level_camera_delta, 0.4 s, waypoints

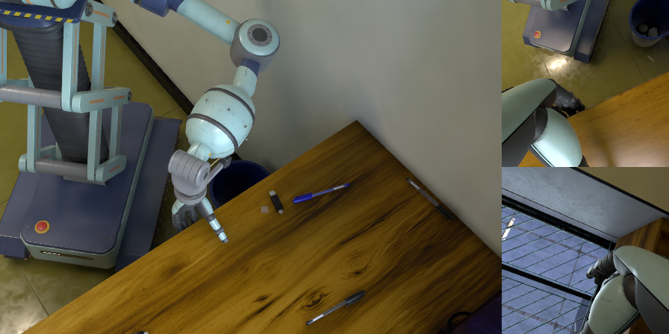R -607 858 698, 96 -17 -23, -20 14 -97, 96, tips 15 -12 123, 21 106 124, 4 106 125, -13 107 122. L -31 1194 581, 44 75 -49, 58 -66 -48, 96, tips 15 12 123, 21 -105 124, 4 -108 125, -12 -108 122. Camera 1986, 5 84 54, 100 -5 0

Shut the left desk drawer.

R500500500 L481479523498499500500t500500500i500499500m499511501r499509502
